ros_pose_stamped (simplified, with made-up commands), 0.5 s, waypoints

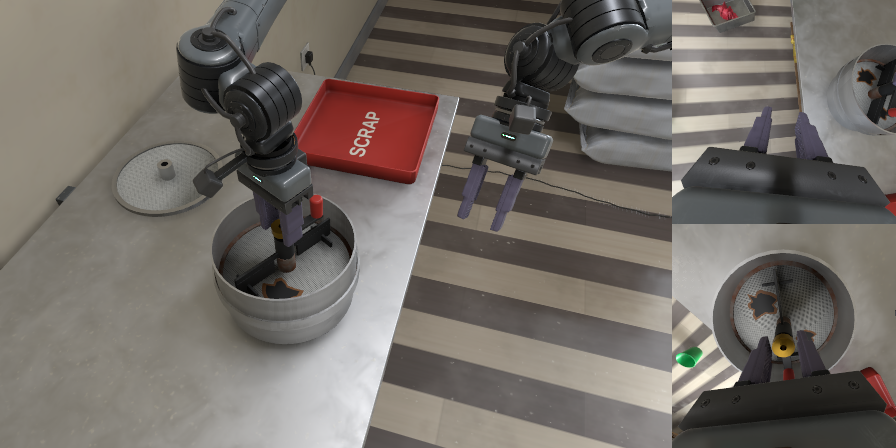R 651 -185 1008, 0 0 -100, -42 -91 0, 37. L 581 78 1046, 57 -12 -81, -21 -98 1, 35. Base. Camera 1120 71 1575, -64 -24 -73, -33 95 -2
right_pose: {position: {x: 0.6507, y: -0.1853, z: 1.0077}, orientation: {x: -0.977, y: 0.215, z: 0.001, w: 0.002}}
right_gripper: {position: 0.0370}
left_pose: {position: {x: 0.5812, y: 0.0781, z: 1.0457}, orientation: {x: 0.947, y: -0.098, z: 0.303, w: 0.034}}
left_gripper: {position: 0.0347}
base: {forward: 0.0000, left: 0.0000, turn_left: 0.000}

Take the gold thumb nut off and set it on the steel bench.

right_pose: {position: {x: 0.6503, y: -0.1852, z: 1.0076}, orientation: {x: -0.728, y: 0.686, z: 0.002, w: -0.001}}
left_pose: {position: {x: 0.5811, y: 0.0782, z: 1.0454}, orientation: {x: 0.947, y: -0.098, z: 0.303, w: 0.034}}
base: {forward: -0.0002, left: -0.0002, turn_left: 0.000}
